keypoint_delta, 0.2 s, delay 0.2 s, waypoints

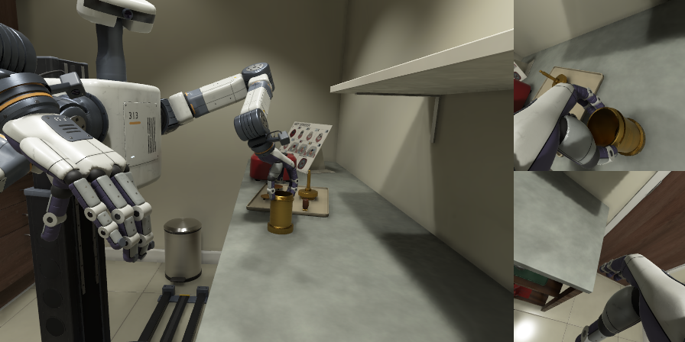R -176 147 345, 0 100 0, 98 0 -20, 96, tips 15 -12 123, 21 106 124, 4 106 125, -13 107 122, -28 104 102. L 77 237 902, 1 100 0, -76 1 -65, 56, tips 16 -12 124, 24 -83 125, 6 -83 125, -10 -40 60, -21 -39 54. Base. Camera 1147, 1 19 98, 100 -3 0

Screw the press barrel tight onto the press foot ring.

R502500501500499499500499499 L501506502495498561500500436t501471495i499517498m500515497r500499498l500500498 B500500499
